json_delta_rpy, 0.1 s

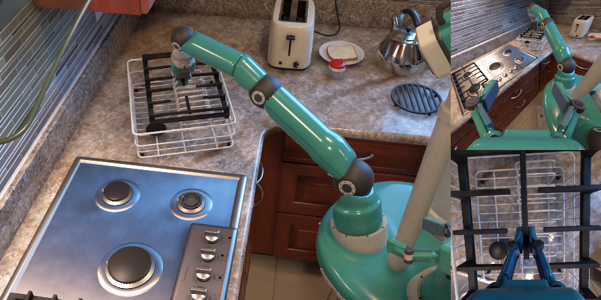R 209 -824 1072, -18 -38 -91, -90 43 0, 8. L 297 105 1291, 5 -94 -35, -99 0 -15, 96. Camera 927 401 2058, -43 -60 -68, -81 59 0

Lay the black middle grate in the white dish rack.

{"right": {"position": {"x": -0.2, "y": 0.2, "z": -9.1}, "rotation": {"roll": 0.2, "pitch": 0.0, "yaw": 0.0}, "grip": 0.00}}
